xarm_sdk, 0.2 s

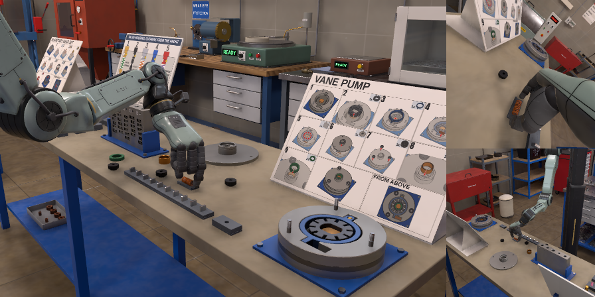R 382 411 26, 0 0 -100, 75 -66 0, 32, tips 19 21 149, 20 91 150, 7 53 89, -14 48 80. Base. Camera 622 -575 430, -14 94 -31, 99 15 0
arm.set_servo_cartesian([382.1, 411.3, 26.1, 179.9, -0.1, 48.8])
arm.set_gripper_position(237)
arm.move_thumb(19.3, 20.9, 148.6)
arm.move_index(19.6, 91.5, 149.9)
arm.move_middle(7.5, 53.0, 89.1)
arm.move_ring(-13.5, 48.1, 79.7)
base.move(0.0, 0.0, 0.0)

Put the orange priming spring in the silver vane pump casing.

arm.set_servo_cartesian([382.1, 411.4, 26.1, 179.8, -0.1, 48.8])
arm.set_gripper_position(189)
arm.move_thumb(19.3, 26.9, 148.6)
arm.move_index(19.6, 86.5, 149.9)
arm.move_middle(7.4, 52.9, 89.2)
arm.move_ring(-13.5, 48.1, 79.8)
